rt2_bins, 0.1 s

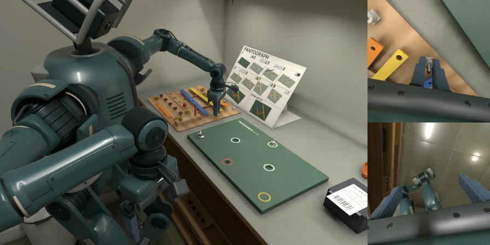R 311 -312 231, -1 0 -100, -38 -92 0, 110. L 349 487 37, 0 0 -100, -28 -96 0, 14. Base. Camera 466 -663 676, -20 83 -52, 97 22 -3

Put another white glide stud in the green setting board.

0 128 128 128 128 128 128 0 136 116 135 128 128 121 255 128 128 128
